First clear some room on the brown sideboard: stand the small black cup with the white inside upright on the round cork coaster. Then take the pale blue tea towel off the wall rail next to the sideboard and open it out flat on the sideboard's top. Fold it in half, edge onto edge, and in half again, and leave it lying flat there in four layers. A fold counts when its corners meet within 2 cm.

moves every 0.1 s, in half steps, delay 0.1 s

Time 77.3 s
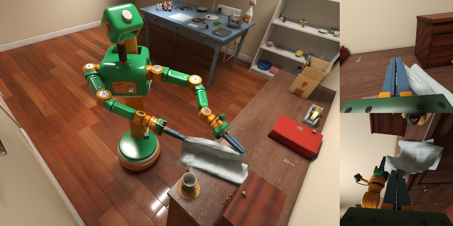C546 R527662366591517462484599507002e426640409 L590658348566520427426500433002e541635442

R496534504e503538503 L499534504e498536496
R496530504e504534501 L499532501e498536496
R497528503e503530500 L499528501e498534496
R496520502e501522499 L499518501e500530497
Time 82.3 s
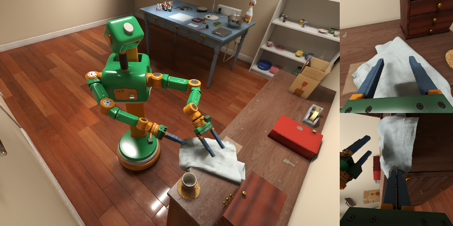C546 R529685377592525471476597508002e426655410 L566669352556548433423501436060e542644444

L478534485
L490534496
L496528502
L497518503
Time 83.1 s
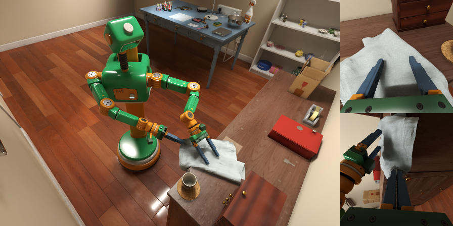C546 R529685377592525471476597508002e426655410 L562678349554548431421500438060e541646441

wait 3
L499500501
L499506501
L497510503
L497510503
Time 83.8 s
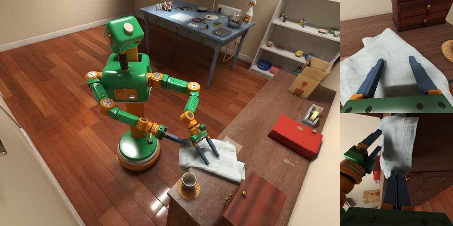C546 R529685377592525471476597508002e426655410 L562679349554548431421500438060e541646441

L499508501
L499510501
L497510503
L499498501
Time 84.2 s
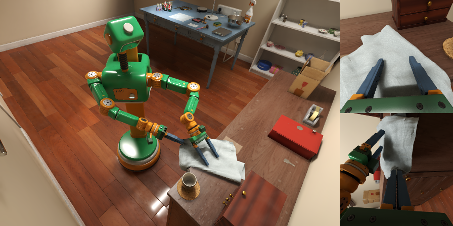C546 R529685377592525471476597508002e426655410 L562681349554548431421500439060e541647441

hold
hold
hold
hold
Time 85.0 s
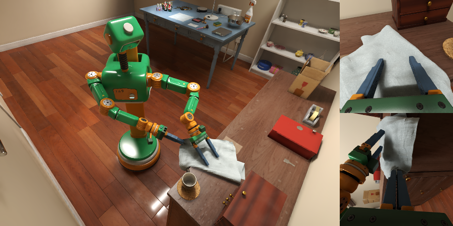C546 R529685377592525471476597508003e427655410 L562681349554548431421500439060e541647440

R497498503500500500513
hold
hold
hold
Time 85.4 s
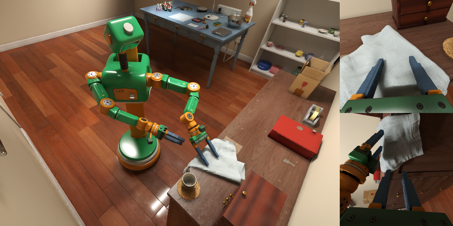C546 R529685377592526471476597508025e426654410 L562681349554548431421500438060e541647441

R499500501500500500505
R496500502
R493498504
R483496506
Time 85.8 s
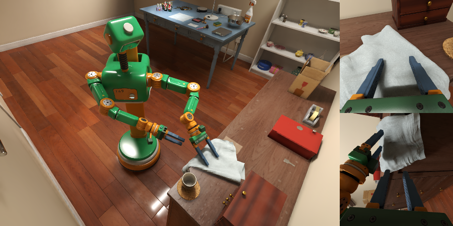C546 R528685377592526471476597508030e426655409 L562681349554548431421500439060e541647441

R471494511e474476484
R455492515e465462478
R442490514500502500500e456460477
R430492510500508500500e449464479 Le500502497
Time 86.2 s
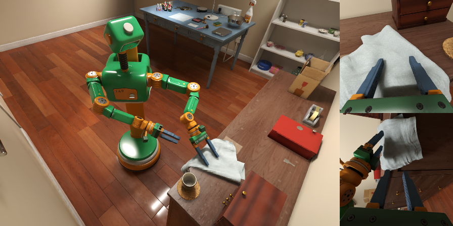C546 R521684380592526470476597508030e421649406 L562681349554548431421500439060e541647441

R421494505500514500500
R414494498500518500500
R408496492500520500500
R405496490500522500500
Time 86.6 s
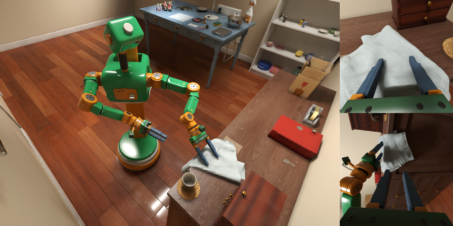C546 R503683380588526460477597511030e409641402 L562681349554548431421500439060e541647441

R405498490500524500500e439490497
R405498490500524500500
R405498490500522500500
R411498490500522500500
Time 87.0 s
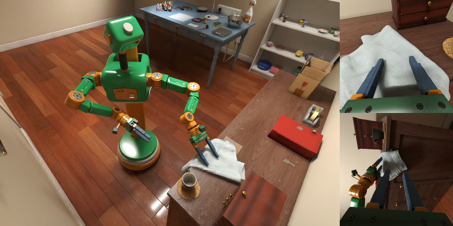C546 R481682377580526445479597515030e395638402 L562681349554548431421500439060e541647441

R421498491499520499500
R442498494499514501500
R465498497499510501500
R482500499
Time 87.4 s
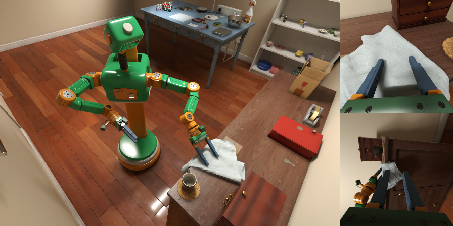C546 R466682376572526436481597517030e384636404 L562681349554548431421500439060e541647441

hold
hold
hold
hold
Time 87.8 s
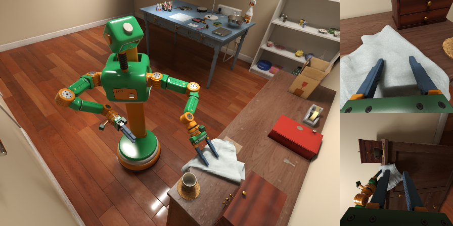C546 R465682376571525435481597517030e383636404 L562681349554548431421500439060e541647441

hold
R500502500
hold
R500500500
hold
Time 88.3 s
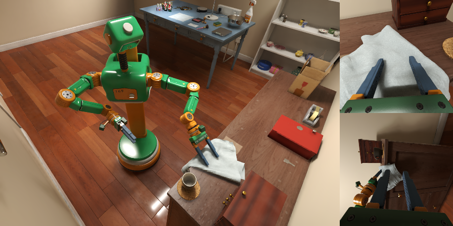C546 R465682375571525435481597517030e383637404 L562681349554548431421500439060e541647441

hold
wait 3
L503500500
L506500497
L513500493
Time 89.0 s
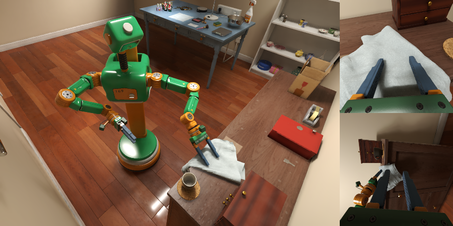C546 R465682375571525435481597517030e383637404 L563681349554548431421500438060e541647441

L521500490
L528502488
L529502487
L529500487
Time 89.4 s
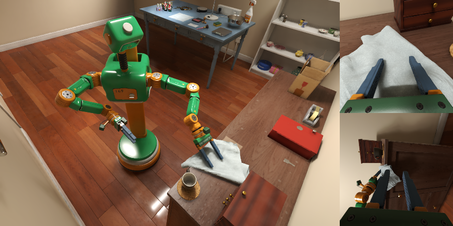C546 R465682375571525434481597517030e383637404 L568681346554548431421500439060e540647439

L531502485
L531502485
L531500485
L531502485
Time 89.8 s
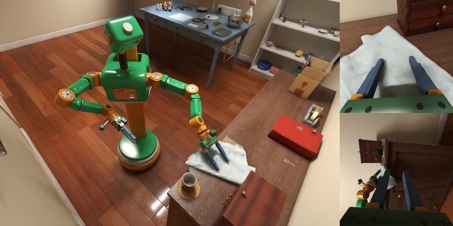C546 R465682375571525434481597517030e383637404 L574681343554548431421500439060e539647436

L531502485
L532500486
L532500486
L529500487
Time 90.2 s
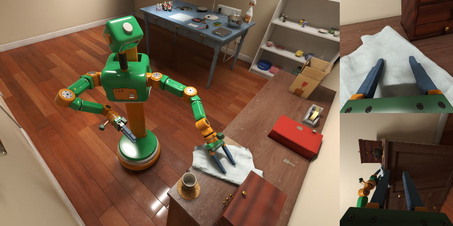C546 R465682375571525434481597517030e383637404 L581681339553549431421500439060e536648431

L527500487
L520500491
L513500495
L506500500500498500500
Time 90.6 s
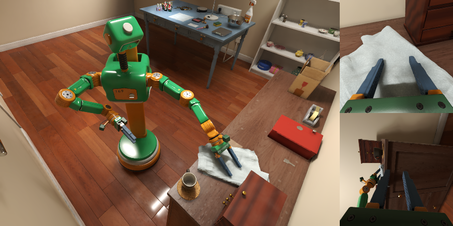C546 R465682375571525435481597517030e383637404 L586681336553549431421500439060e531648424

hold
hold
hold
hold
L494494506
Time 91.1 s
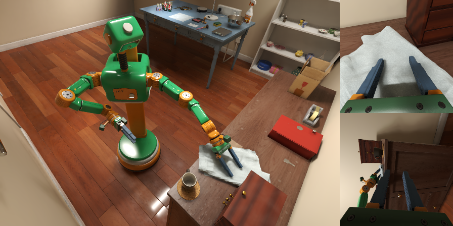C546 R465682375571525435481597517030e383637404 L587681336554549431421500438060e530648422

L490488510
L486478520
L480468530500500500497
L481464537501496501500
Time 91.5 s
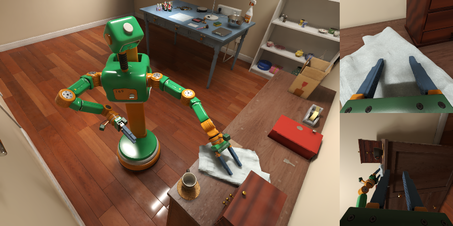C546 R465682375571525435481597517030e383637404 L586679338554549432422500438060e534647427

L486466541504488504496
L491472544507480510500
L496476548507476513495
L497480550509474514500
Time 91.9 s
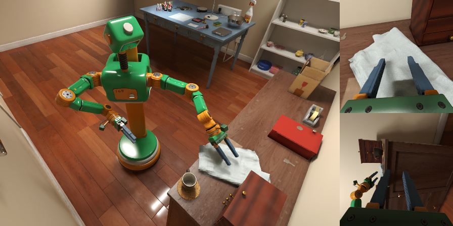C546 R465682375571525435481597517030e383637404 L583672347558553438427499431053e538643434

L500482550510470515495
L500482550510470515500
L497482550510470515495
L496482551510468515500
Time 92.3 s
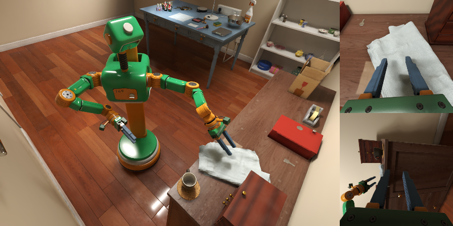C546 R465682375571525435481597517030e383637404 L584667357563563455444497417043e538640434

L496482551512470514496
L496482548512472514500
L497484541509476511500
L497488530506482508500
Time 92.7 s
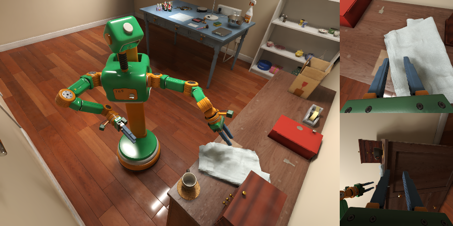C546 R465682375571525435481597517030e383637404 L583664368563573474464499407034e536636431

L496494521504488507500
hold
L497498506
hold
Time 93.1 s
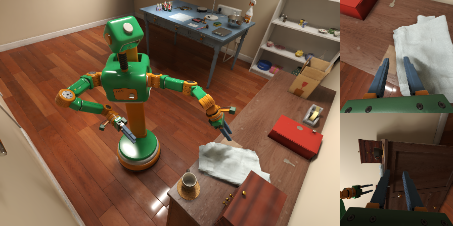C546 R465682375571525435481597517030e383637404 L583662372562577482472500404034e534634429

hold
L503514497499498501500
L508532494494498506500
L512548490490500507500
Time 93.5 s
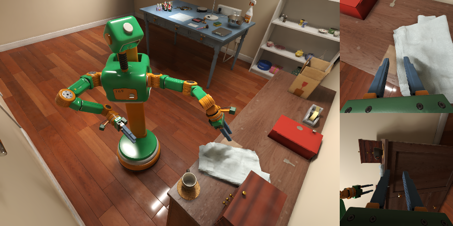C546 R465682375571525435481597517030e383637404 L584663372561577483473500404034e534635429

L517560488490500507500
L517556488494500506500
L510544490496502504500
L504528493
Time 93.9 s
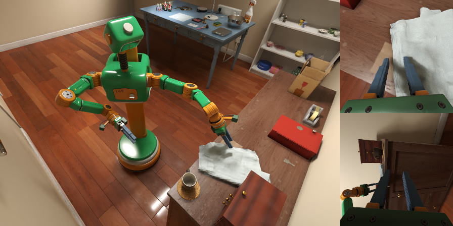C546 R465682375571525435481597517030e383637404 L588676369557579479474493404034e535639429

L501516499
L499506501
hold
hold
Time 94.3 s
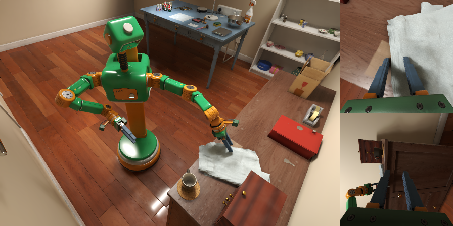C546 R465682375571525435481597517030e383637404 L589680368556580478473492404034e534641428

L497502503
L499506501
L499508501
L497510503
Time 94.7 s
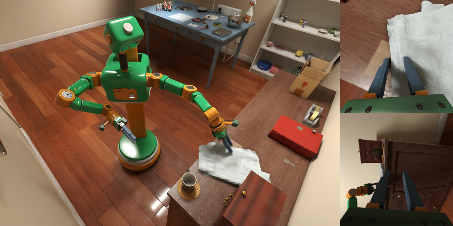C546 R465682375571525435481597517030e383637404 L589681368556580478473492404034e534642428

L497510503
L497498503
hold
hold
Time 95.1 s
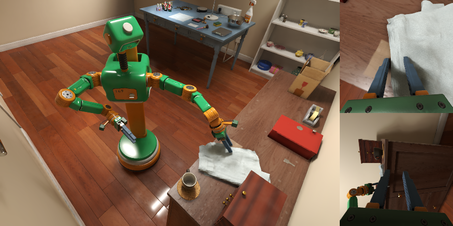C546 R465682375571525435481597517030e383637404 L589682368557579477473492404034e534642428

hold
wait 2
L497500503
hold
L497502503500500500466
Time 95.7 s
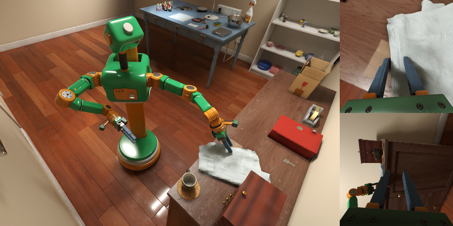C546 R465682375571525435481597517030e383637404 L589682368556579477473492404034e534642428

hold
hold
hold
L497502503
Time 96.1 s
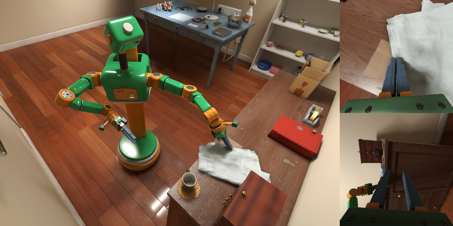C546 R465682375571525435481597517030e383637404 L589682368556579477473492404002e534642428

hold
hold
L499504501
hold
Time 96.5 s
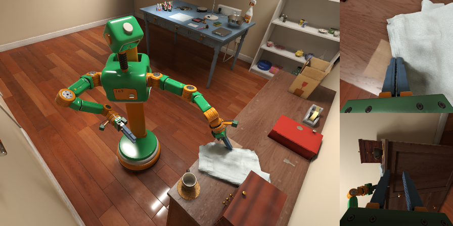C546 R465682375571525435481597517030e383637404 L589682368557579477473492404002e535642428

hold
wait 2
L500498503503500500500
L500496506506500500500
L503492511507500498500
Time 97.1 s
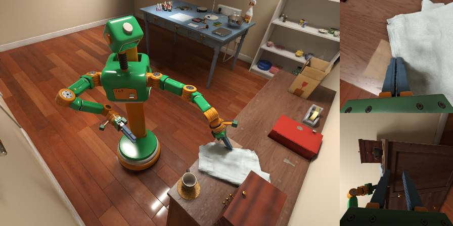C546 R465682375571525435481597517030e383637404 L589682368556580478473493404002e534642427

L505486515508502500500
L509486522508502500500
L512488528507500498500
L516492535
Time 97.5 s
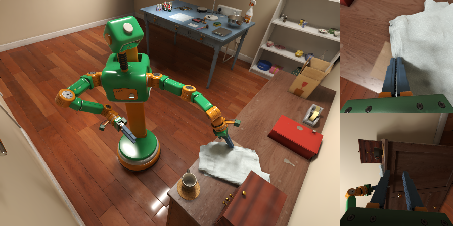C546 R465682375571525435481597517030e383637404 L591680371556581482472498404002e533640426

L519496541
L520498543
L521498542
L521498542
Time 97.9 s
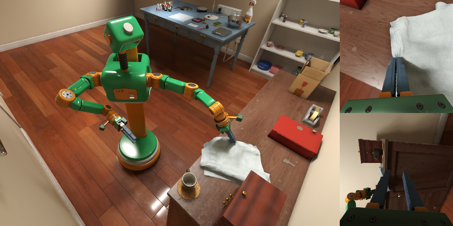C546 R465682375571525435481597517030e383637404 L595679379557581483472500404002e537641433

L519498541
L521498542
L521498542
L521496542
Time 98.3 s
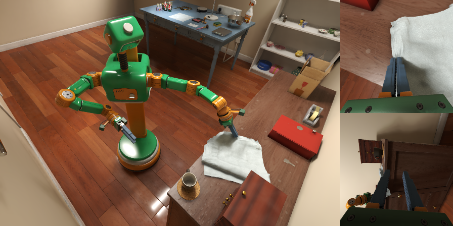C546 R465682375571525435481597517030e383637404 L601679387556581483472500404002e541642440

L521496542
L521498542
L519498541
L519498538
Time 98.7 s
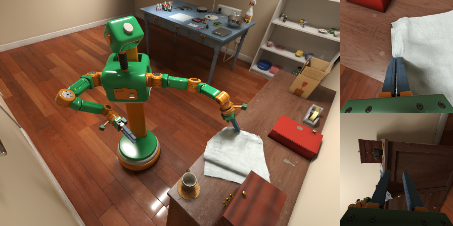C546 R465682375571525435481597517030e383637404 L606678396556581483472500404002e543642447

L516498532
L511498524
L506498517
hold
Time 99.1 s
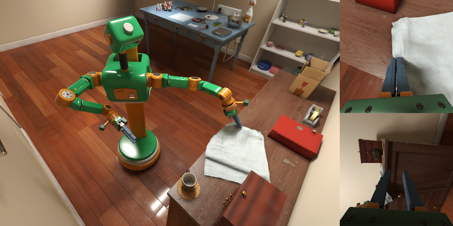C546 R465682375571525435481597517030e383637404 L610678403556581483472500404002e544643451

hold
hold
hold
hold
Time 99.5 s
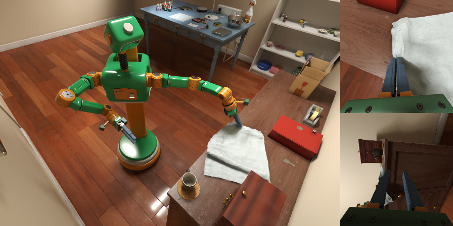C546 R465682375571525435481597517030e383637404 L610678404556581484472500404002e544643451

L502498516501500501500
L508500530503500506500
L514502546502498510500
L516502559503496511500
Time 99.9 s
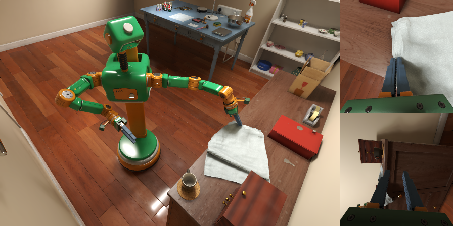C546 R465682375571525435481597517030e383637404 L611678407554582484472500404002e544642451

L519502565506496511500
L519504562506496511500
L511506546504498507500e488464458
L502502527503498503500e489474473
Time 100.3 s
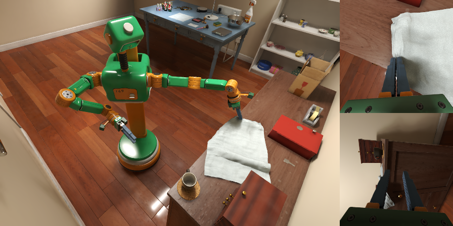C546 R465682375571525435481597517030e383637404 L616679420546588487474499404002e543639448

L499496516e496488490
hold
hold
hold
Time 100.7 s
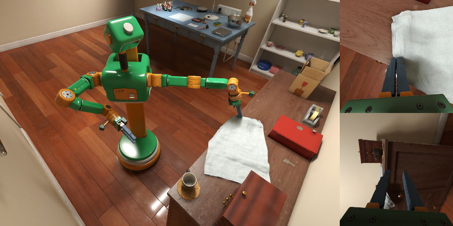C546 R465682375571525435481597517030e383637404 L617680423545589488475500403002e541636445

hold
hold
hold
L503500508500500494500e512530542
L502502518497502489500
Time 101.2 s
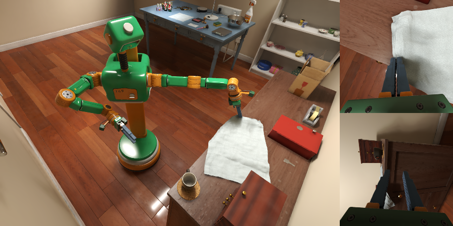C546 R465682375571525435481597517030e383637404 L617680423545588488475500403002e541636445

L499502527495502487500
L498502523496502490500
L497502511
hold
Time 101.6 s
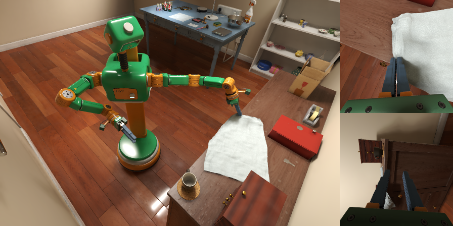C546 R465682376571525435481597517030e383637404 L618681427552584486474500404002e544644461

hold
L497498503
hold
hold
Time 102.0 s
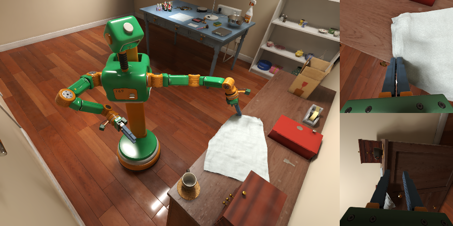C546 R465682375571525435481597517030e383637404 L618681427552584486473500404002e544645462

hold
hold
hold
hold
L497500503500500500510
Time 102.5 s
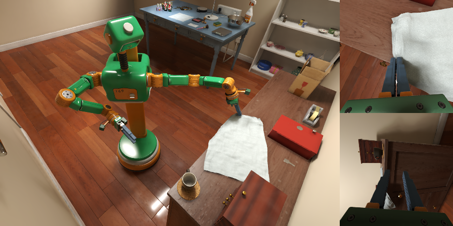C546 R465682375571525435481597517030e383637404 L618681427552584486473500404002e544645462

L499500504500500500520
L499500507
L499500507
hold
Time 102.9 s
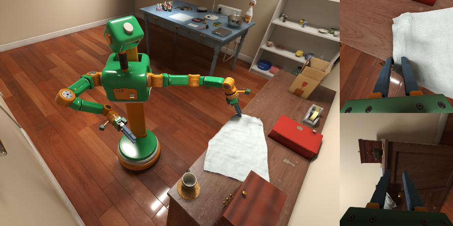C546 R465682375571525435481597517030e383637404 L618681428552584486473500404022e544645462

hold
hold
Le500492506
Re501500501 L497496503e499486507
